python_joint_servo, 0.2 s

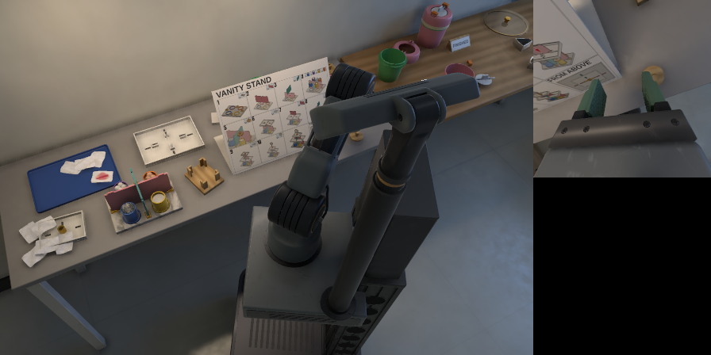R joints 115 44 102 -113 -22 -102, -107 -511 98, 15 -50 -85, -96 -27 -1, 57. Torso joints 535. Base. Camera 105 562 1219, 3 -59 -81, -100 -8 1
arm.servo_j([2.009, 0.774, 1.780, -1.974, -0.391, -1.774])
arm.gripper.move(0.057)
torso.move(0.535)
base.move(0.000, 0.000, 0.000)

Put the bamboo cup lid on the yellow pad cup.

arm.servo_j([2.084, 0.869, 1.663, -1.861, -0.471, -1.956])
